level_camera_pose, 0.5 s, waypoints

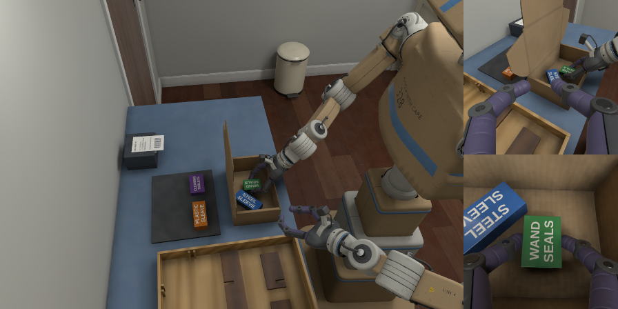R 73 1019 761, -64 77 -7, -11 0 99, 39, tips 0 -27 146, 0 29 147. L 147 815 511, -61 38 70, 75 0 66, 24, tips 0 20 146, 0 -20 146. Base. Camera 1041, 0 75 66, 100 0 0
R518755440436577493489500599039t500500500i500500500 L537704378439538570575500566024t500500500i500500500 B500500500

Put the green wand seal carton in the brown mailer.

R518755440436577493489500599059t500489500i500508500
